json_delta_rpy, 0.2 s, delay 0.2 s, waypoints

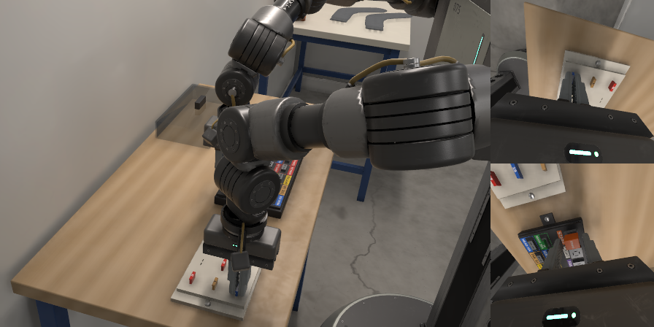R 554 73 61, 0 0 -100, 96 -27 0, 38. L 530 348 31, 0 0 -100, 96 -26 0, 4. Camera 551 938 639, -2 -85 -53, -100 -1 7

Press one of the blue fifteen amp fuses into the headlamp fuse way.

{"right": {"position": {"x": -2.9, "y": -4.6, "z": 16.8}, "rotation": {"roll": 0.2, "pitch": -0.1, "yaw": 0.0}}, "left": {"position": {"x": -0.6, "y": -2.9, "z": 17.8}, "rotation": {"roll": -0.1, "pitch": 0.0, "yaw": 0.1}, "grip": 0.00}}
